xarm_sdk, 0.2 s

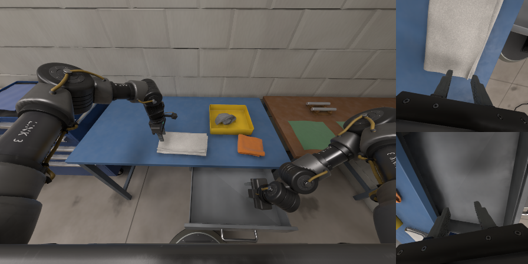R 337 -237 868, 37 17 -92, -93 -2 -37, 52. L 609 198 949, -1 0 -100, -100 1 1, 40. Base. Head 0 48. Camera 129 0 1515, 67 0 -74, 0 -100 0
right.set_servo_cartesian([337.2, -237.3, 867.7, -157.8, 8.3, -85.1])
right.set_gripper_position(400)
left.set_servo_cartesian([609.1, 197.9, 948.8, 179.6, -0.1, -90.7])
left.set_gripper_position(309)
base.move(0.0, 0.0, 0.0)
head.move(-0.1, 48.0)

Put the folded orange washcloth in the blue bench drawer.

right.set_servo_cartesian([348.6, -240.2, 871.7, -159.4, 7.5, -85.3])
left.set_servo_cartesian([609.0, 198.0, 948.8, 179.7, -0.1, -90.7])
base.move(0.1, 0.0, 0.0)
